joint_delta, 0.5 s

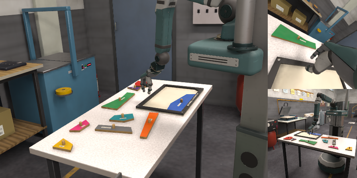R joints 6 64 110 -32 3, 570 -36 874, 2 3 -100, 99 -14 1, 17, tips 15 25 124, 15 70 125, 7 43 74. Torso joints 830. Base. Camera -429 985 1369, 70 -64 -32, -69 -72 -5

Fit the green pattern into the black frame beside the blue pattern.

R424560287657518501t500500500i500500500m500500500
